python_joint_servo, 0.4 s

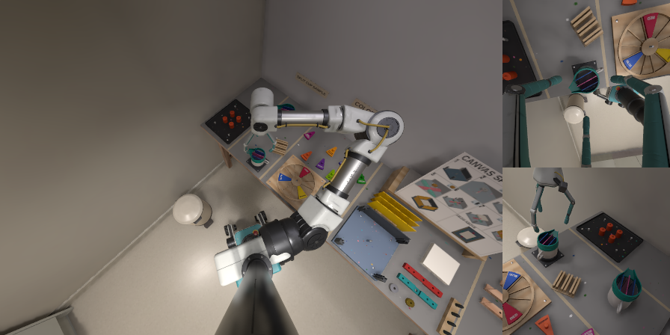R joints -40 129 64 124 120 -85 -99, 475 -202 1036, -2 1 -100, -96 28 2, 112, tips 0 -62 200, 54 31 199, -54 31 199. Torso joints 284. Base. Camera 109 -27 1783, 34 -12 -93, -35 -94 0
arm.servo_j([-0.693, 2.250, 1.122, 2.167, 2.087, -1.480, -1.720])
arm.gripper.move(0.112)
arm.move_thumb(0.000, -0.062, 0.200)
arm.move_index(0.054, 0.031, 0.199)
arm.move_middle(-0.054, 0.031, 0.199)
torso.move(0.284)
base.move(0.000, 0.000, 0.000)

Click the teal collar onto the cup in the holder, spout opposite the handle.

arm.servo_j([-0.684, 2.255, 1.131, 2.153, 2.105, -1.497, -1.727])
arm.move_thumb(0.000, -0.062, 0.199)
